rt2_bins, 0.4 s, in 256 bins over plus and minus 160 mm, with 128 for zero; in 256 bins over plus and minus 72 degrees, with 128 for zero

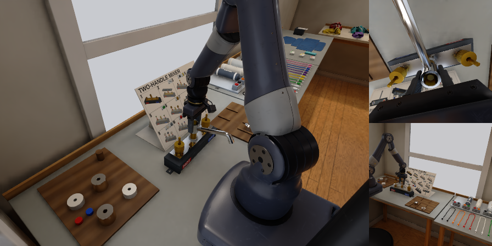R 397 -177 130, 0 0 -100, -2 100 0, 41. Base. Camera 56 388 655, 45 -65 -61, -81 -59 3

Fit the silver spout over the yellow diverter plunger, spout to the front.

0 128 128 120 128 128 128 187 128 128 128
